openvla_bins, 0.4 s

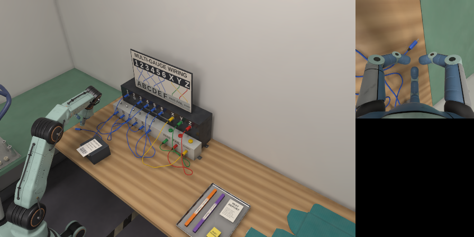R -570 11 1709, -46 55 69, -15 -82 55, 21, tips 0 -19 133, 16 9 132, -16 9 132. Base. Camera 1186, -3 -76 -65

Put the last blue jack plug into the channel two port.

123 138 137 127 118 116 37 128 128 128 128 128 128 128 128 128 128 128 128
